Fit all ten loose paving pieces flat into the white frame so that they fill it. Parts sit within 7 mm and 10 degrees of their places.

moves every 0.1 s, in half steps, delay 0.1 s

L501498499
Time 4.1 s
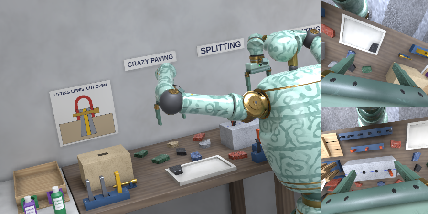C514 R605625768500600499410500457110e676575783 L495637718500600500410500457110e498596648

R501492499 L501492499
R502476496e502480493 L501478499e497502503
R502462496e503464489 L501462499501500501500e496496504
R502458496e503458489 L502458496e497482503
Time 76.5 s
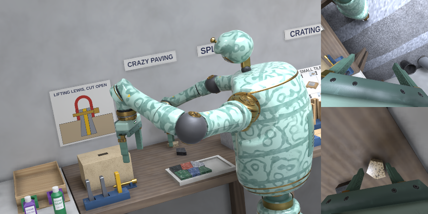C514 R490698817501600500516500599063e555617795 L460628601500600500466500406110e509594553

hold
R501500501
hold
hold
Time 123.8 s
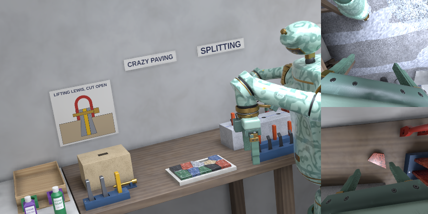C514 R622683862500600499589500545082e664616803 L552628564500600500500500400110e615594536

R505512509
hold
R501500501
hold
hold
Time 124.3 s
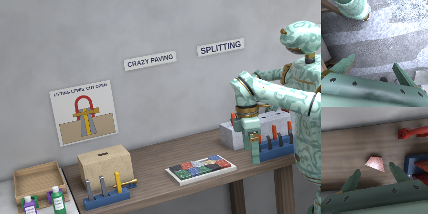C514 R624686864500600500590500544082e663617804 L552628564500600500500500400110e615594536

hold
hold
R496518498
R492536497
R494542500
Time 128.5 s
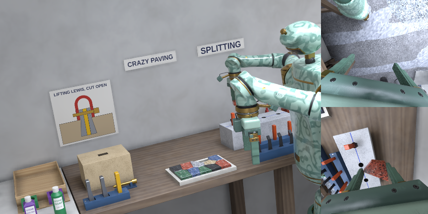C514 R582649811500600501458500591063e656603806 L552628564500600500500500400110e615593536

R425482408500420500500
R424496407499420501500
R427512410499424501500
R429526413499426501500
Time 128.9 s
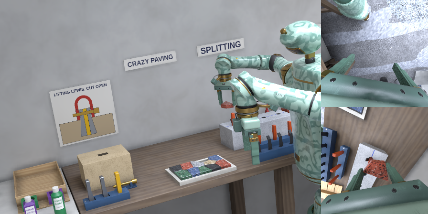C514 R566647791500600500414500551063e638603809 L552628564500600500500500400110e615593536

R432542416500426500500
R433554417500428500500
R433560420499432501500
R435564422499432501500
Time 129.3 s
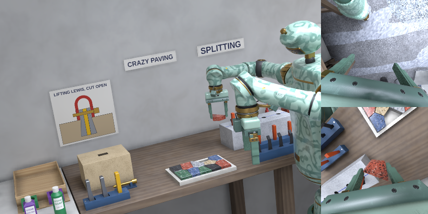C514 R552657772501600500400501497063e618607807 L552628564500600500500500400110e615593536

R437564422500432500500
R437564422501432501500
R437566422499432501500
R437566425499434501500
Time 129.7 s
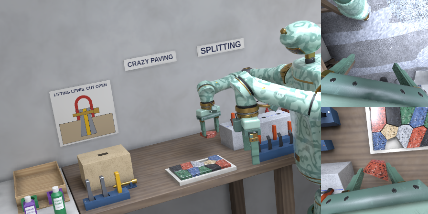C514 R538672754501600500415501447063e598614799 L552628564500600500500500400110e615593536

R444562435500444503500
R455560447500452503500
R473546467501470501500
R488528487501488501500
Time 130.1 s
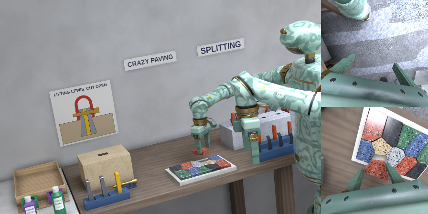C514 R528685740501600500443500418063e584621787 L552628564500600500500500400110e615593536

R494512497499496501500
hold
hold
hold
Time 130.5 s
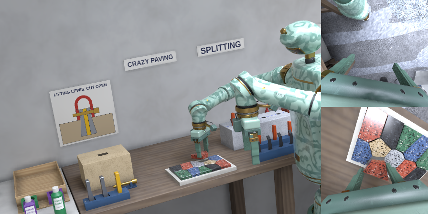C514 R526688739500600499445500416063e582622785 L552628564500600500500500400110e615593536

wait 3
R500502500
R501506501500502500500
R501508501
R500508500
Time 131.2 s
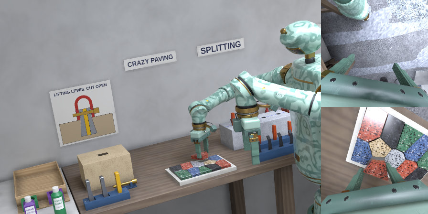C514 R527689739500600500445500417063e582623785 L552628564500600500500500400110e615593536

R501508499
R501508499
R503510500
R503508497
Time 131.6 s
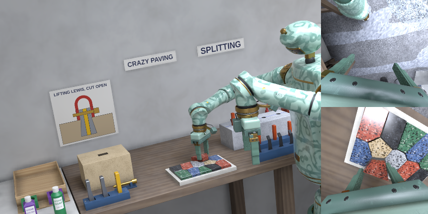C514 R526691739500600499444500417063e582624784 L552628564500600500500500400110e615593536

R505504493
R503502492
R503502494
R501502499
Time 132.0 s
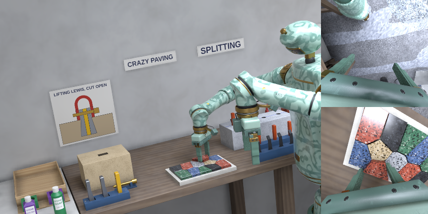C514 R527693738500600499444500417063e582625784 L552628564500600500500500400110e615593536

R500502500
R500502500
hold
hold
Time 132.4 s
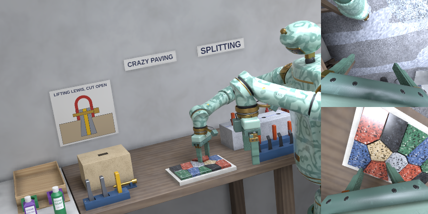C514 R527694738500600499444500417063e582625784 L552628564500600500500500400110e615593536

hold
R503500500500500500510
R503500500500500500508
hold
hold
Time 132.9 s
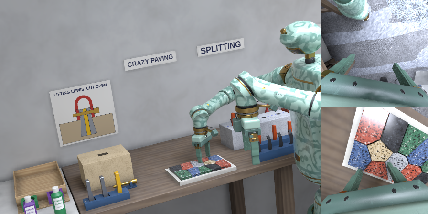C514 R527694737500600499444500417071e582625784 L552628564500600500500500400110e615593536

hold
hold
R500484500
R500468500
R499464499
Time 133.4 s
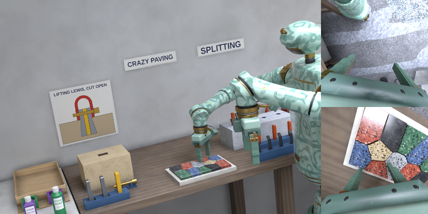C514 R527691738500600499444500417071e582625784 L552628564500600500500500400110e615593536

R499462496500500500539
R494440484
R491416473
R486406461
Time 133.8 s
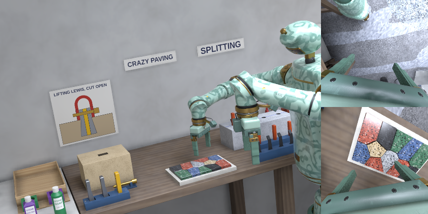C514 R526680735500600499445500417110e581620784 L552628564500600500500500400110e615593536

R481406455
R483430464
R490456477
R496480490
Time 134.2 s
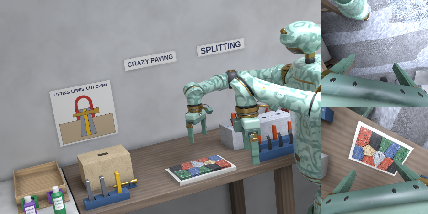C514 R523663727500600500445500417110e575610779 L552628564500600500500500400110e615593536

R500492497
hold
hold
hold
